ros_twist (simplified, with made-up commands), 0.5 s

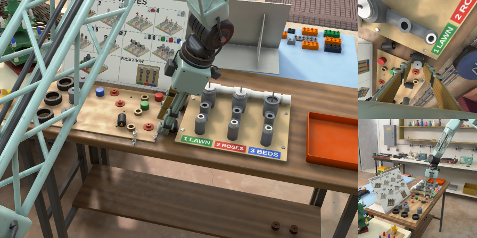R 707 -380 840, 15 30 -94, -98 18 -10, 46. Base. Camera -273 -190 1662, 75 -18 -63, -21 -98 3

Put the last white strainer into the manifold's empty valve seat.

twist: {linear: {x: 0.000, y: 0.000, z: 0.000}, angular: {x: 0.00, y: 0.01, z: 0.00}}
gripper: {position: 0.029}
cmd_vel: {linear: {x: 0.000, y: 0.000}, angular: {z: 0.000}}
